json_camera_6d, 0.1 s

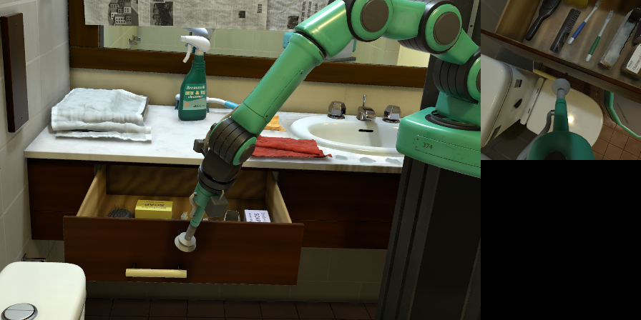R -111 168 1094, -36 73 58, 84 -3 55, 40. Camera 632, 7 -94 -33
{"arm": {"position": [-0.111, 0.168, 1.094], "rotation": [-0.415, -0.680, 0.604, 0.837, -0.026, 0.546], "gripper": 0.040}}

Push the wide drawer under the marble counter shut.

{"arm": {"position": [-0.112, 0.177, 1.098], "rotation": [-0.416, -0.679, 0.604, 0.836, -0.024, 0.548], "gripper": 0.040}}
